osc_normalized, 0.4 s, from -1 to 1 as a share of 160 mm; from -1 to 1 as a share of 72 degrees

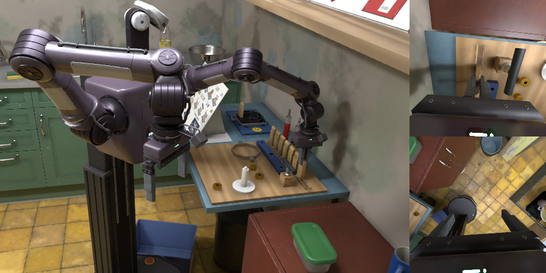R 405 -313 337, 0 0 -100, 0 -100 0, 110. L 526 403 94, 0 0 -100, -69 -72 0, 9. Base. Camera 850 -908 842, -45 77 -46, 85 53 5

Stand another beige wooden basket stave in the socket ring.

[0.000, 0.000, 0.000, 0.000, 0.000, 0.000, -1.00, -0.028, 0.017, 0.487, 0.000, 0.000, 0.000, 1.00, 0.000, 0.000, 0.000]
